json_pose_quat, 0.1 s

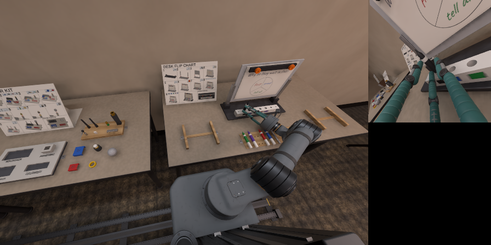R 548 -386 85, 87 49 -1, 49 -87 0, 37. Base. Camera 13 156 733, 60 -11 -79, -17 -98 0
{"arm": {"position": [0.548, -0.386, 0.085], "rotation": [0.182, -0.686, -0.180, -0.681], "gripper": 0.037}, "base": [0.000, 0.000, 0.000]}

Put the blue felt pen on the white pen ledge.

{}
